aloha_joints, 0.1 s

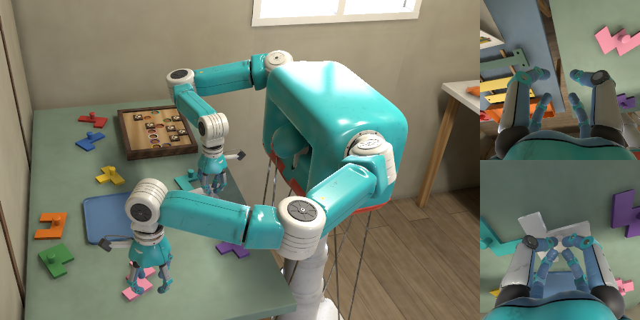R joints 71 35 -71 121 77 -93 57, 320 -78 83, 0 1 -100, 75 66 1, 13, tips 0 -13 121, 13 0 121, 0 13 121, -13 0 121. L joints 79 52 -63 66 -93 96 -29, 577 321 177, 1 1 -100, 52 -85 -1, 45, tips 0 29 123, 29 0 123, 0 -29 123, -29 0 123. Torso joints 476. Base. Camera 696 1074 993, -31 -77 -55, -94 33 6
[1.380, 0.903, -1.101, 1.158, -1.621, 1.671, -0.498, 0.35, 0.000, 0.029, 0.123, 0.029, 0.000, 0.123, 0.000, -0.029, 0.123, -0.029, 0.000, 0.123, 1.239, 0.605, -1.233, 2.119, 1.348, -1.623, 0.995, 0.10, 0.000, -0.013, 0.121, 0.013, 0.000, 0.121, 0.000, 0.013, 0.121, -0.013, 0.000, 0.121, 0.476, 0.000, 0.000, 0.000]

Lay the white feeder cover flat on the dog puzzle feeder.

[1.380, 0.903, -1.101, 1.158, -1.621, 1.671, -0.497, 0.35, 0.000, 0.028, 0.123, 0.028, 0.000, 0.123, 0.000, -0.029, 0.123, -0.028, 0.000, 0.123, 1.223, 0.767, -1.197, 2.173, 1.398, -1.606, 0.756, 0.00, 0.000, 0.006, 0.109, -0.015, 0.000, 0.101, 0.000, -0.014, 0.101, 0.015, 0.000, 0.100, 0.476, 0.000, 0.000, 0.000]
